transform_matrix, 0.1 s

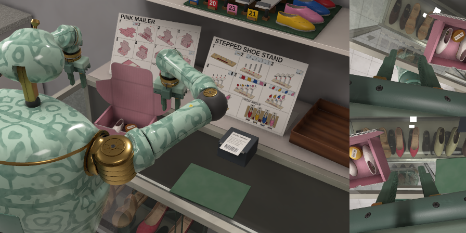R 527 -171 200, 9 0 -100, 7 -100 1, 39. L 500 216 214, 9 1 -100, 6 -100 0, 40. Base. Camera -617 -700 1105, 73 33 -60, 42 -91 2
right matrix: 0.994 0.073 0.086 0.527 0.073 -0.997 0.001 -0.171 0.086 0.005 -0.996 0.200; gripper: 0.039
left matrix: 0.994 0.061 0.092 0.500 0.061 -0.998 0.008 0.216 0.092 -0.002 -0.996 0.214; gripper: 0.040
base: 0.000 0.000 0.000

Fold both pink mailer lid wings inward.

right matrix: 0.968 0.237 0.089 0.537 0.235 -0.972 0.023 -0.170 0.092 -0.001 -0.996 0.201
left matrix: 0.994 -0.061 0.086 0.508 -0.060 -0.998 -0.010 0.217 0.087 0.005 -0.996 0.214
